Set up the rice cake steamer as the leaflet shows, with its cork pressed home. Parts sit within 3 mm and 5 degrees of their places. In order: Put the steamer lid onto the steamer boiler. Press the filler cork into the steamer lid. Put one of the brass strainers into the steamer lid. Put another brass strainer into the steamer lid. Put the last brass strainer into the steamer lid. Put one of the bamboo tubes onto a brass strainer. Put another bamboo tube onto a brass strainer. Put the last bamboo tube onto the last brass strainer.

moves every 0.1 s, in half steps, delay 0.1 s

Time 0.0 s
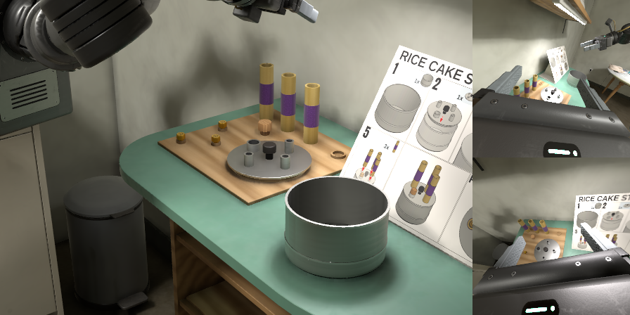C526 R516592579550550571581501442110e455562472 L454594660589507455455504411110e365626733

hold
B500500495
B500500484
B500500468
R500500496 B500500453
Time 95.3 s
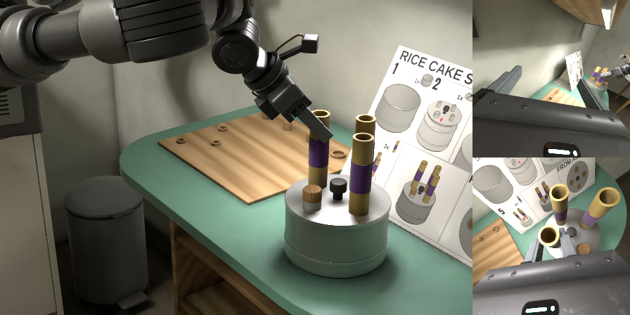C526 R531634544565575513520500402031e474565478 L481594678592507462462503408110e383622746

hold
R500502500
hold
R500502498500500500515
hold
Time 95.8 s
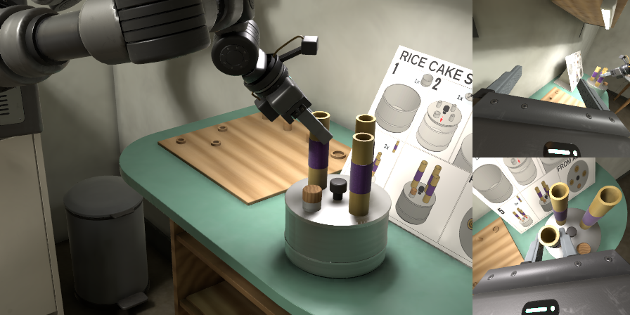C526 R531635544565575513519500402036e474566478 L481594678592507462462503408110e383622746

hold
hold
hold
hold
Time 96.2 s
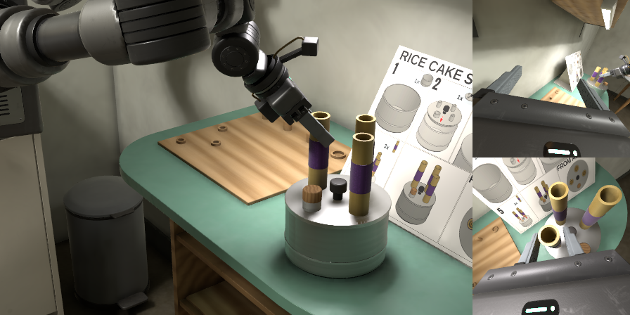C526 R531635544565575513519500402046e474566477 L481594678592507462462503408110e383622746

hold
R492490500
R484478497
R472460497
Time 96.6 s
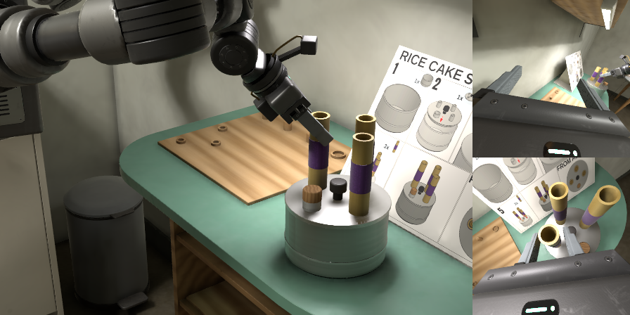C526 R530633543565575513520500402046e473565477 L481594678592507462462503408110e383622746

R460448500
R449448522
R440458550e506430554
R443472564e513420577
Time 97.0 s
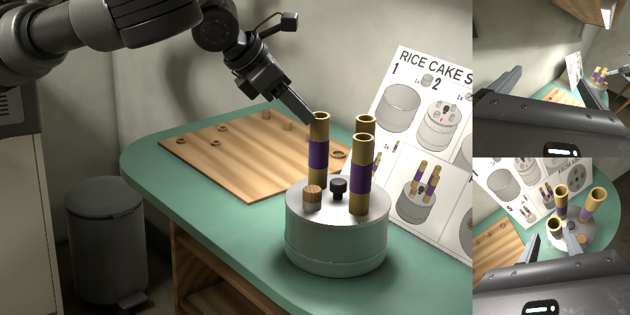C526 R520623547565574513520500402046e472556481 L481594678592507462462503408110e383622746

R451482562e507418584
R466490547e503438568
R477496529e502462546
R488498511
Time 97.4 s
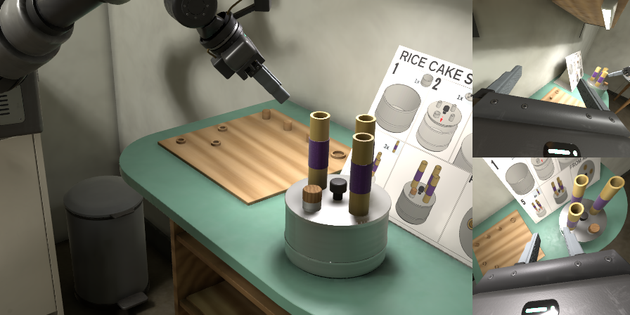C526 R513621557565575512519499402046e473543494 L481594679592507462462503408110e383622746

R496500504
hold
hold
hold
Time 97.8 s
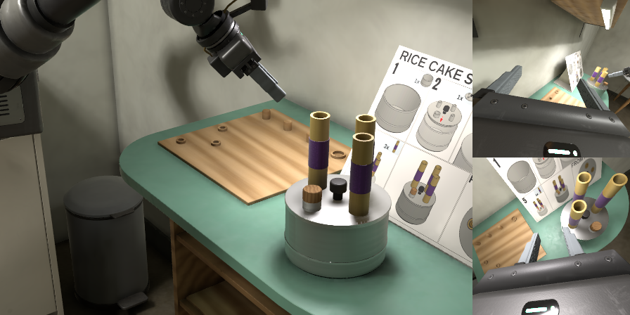C526 R512621558565575513519500402046e473542495 L481594678592507462462503408110e383622746

hold
hold
hold
hold
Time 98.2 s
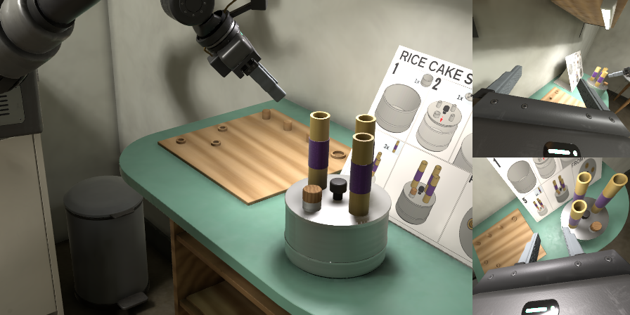C526 R512621558565575513519500402046e473542495 L481594678592507462462503408110e383622746

hold
hold
hold
hold
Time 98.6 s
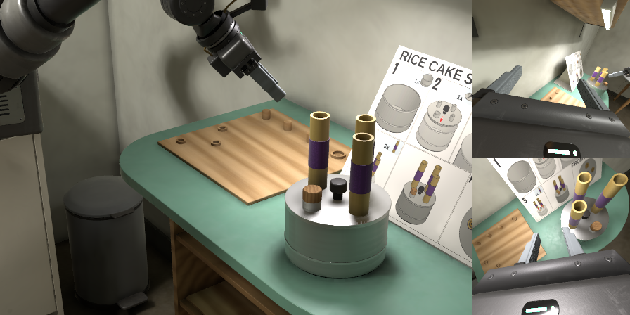C526 R512621558565575513519500402046e473542495 L481594678592507462462503408110e383622746

done
